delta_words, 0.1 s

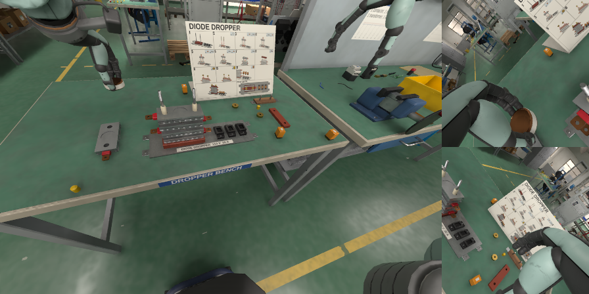R 260 75 322, 1 100 0, -48 0 88, 72, tips 13 -3 104, 20 82 105, 5 82 105. L -231 179 334, 0 100 0, 30 0 -96, 33, tips 13 -16 104, 20 -61 105, 6 -62 105. Base. Camera 396, 7 76 65, 100 -9 0

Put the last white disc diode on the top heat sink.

R right 0t500500500i500500500 L right 45 up 27 away 11 tipaway 0 close 15t501484496i499509498m500509497 B500500500
